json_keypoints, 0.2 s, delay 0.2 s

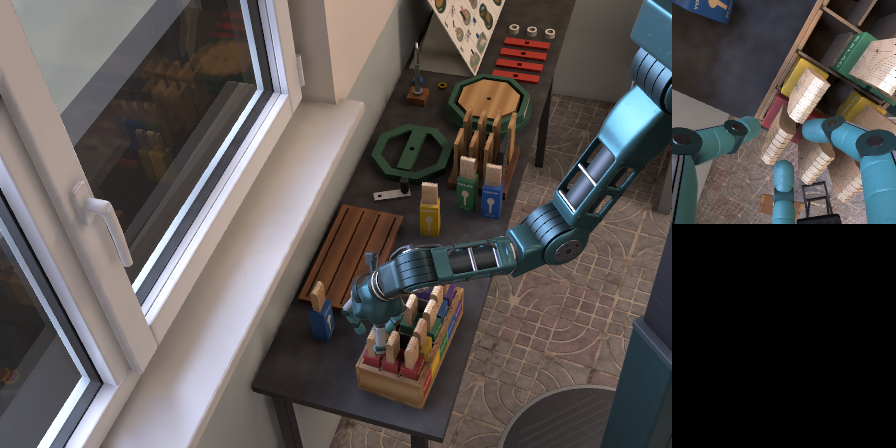R 192 491 166, 5 5 -100, -76 -64 -7, 40, tips 0 -32 152, 23 13 152, -23 14 151. Base. Camera -703 859 1527, 64 -23 -73, -42 -90 -9
{"arm": {"points": [186.4, 484.6, 285.3, 214.8, 510.3, 167.7, 168.9, 471.4, 163.6], "thumb": [0.0, -31.5, 151.9], "index": [23.3, 13.4, 151.7], "middle": [-23.4, 13.5, 151.4]}, "base": [0.0, 0.0, 0.000]}

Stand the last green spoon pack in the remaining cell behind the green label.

{"arm": {"points": [187.9, 483.0, 303.0, 217.8, 510.0, 185.5, 168.9, 468.6, 181.1], "thumb": [0.0, -30.7, 152.2], "index": [26.3, 14.9, 152.4], "middle": [-26.2, 15.3, 152.4]}}
